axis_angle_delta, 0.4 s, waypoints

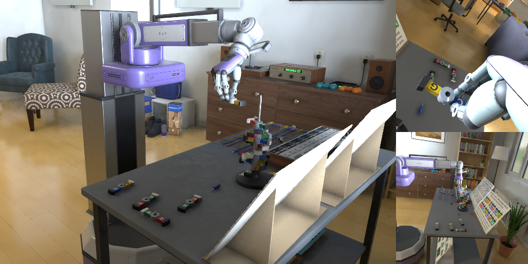R 649 -187 292, 10 -5 -99, -22 -98 3, 8, tips 14 35 122, 23 58 122, 6 58 123, -8 29 65, -17 31 57. Base. Camera 1260 -1090 525, -60 74 -31, 77 63 3

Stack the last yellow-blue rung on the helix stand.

position: 5.8 6.2 4.3; rotation: 0.00 -0.02 1.00 28.6; gripper: 0.0; thumb: 0.3 2.0 -0.8; index: -0.1 -0.9 -0.3; middle: -0.1 -0.9 -0.4; ring: 0.0 0.0 -0.1; little: 0.1 0.0 0.1
base: 0.0 0.0 0.0
